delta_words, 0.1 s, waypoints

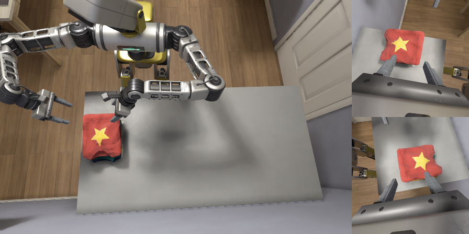R -433 846 240, 58 81 -11, 5 -17 -98, 72. L -235 846 249, -57 81 -17, -5 17 98, 71. Base. Camera 1902, 4 96 26, 100 -4 0

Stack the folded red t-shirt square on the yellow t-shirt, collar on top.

R left 10 up 20 near 20 tipnear 2 open 6 L right 10 up 20 near 20 tipnear 2 open 6 B500500500
